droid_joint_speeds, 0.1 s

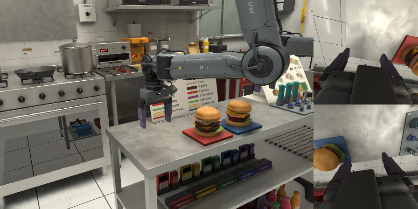R joints -25 -5 7 121 -12 -96 3, 286 -260 950, 0 0 -100, 1 -100 0, 94. L joints -21 -10 23 114 -18 -91 -6, 284 329 916, 0 0 -100, 1 -100 0, 94. Torso joints 631. Base. Camera -453 735 1246, 83 -46 -30, -50 -87 -3

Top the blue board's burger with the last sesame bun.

done
